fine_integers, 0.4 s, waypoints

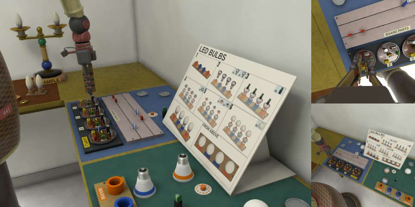R 288 459 865, 1 0 -100, 24 -97 1, 10. Base. Camera 735 -704 1286, -13 91 -39, 99 11 -6
28766,45870,86480,31130,3726,196,953,0,0,0

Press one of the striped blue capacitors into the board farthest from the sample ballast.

25603,47683,85012,30448,7905,94,0,21,-5,2
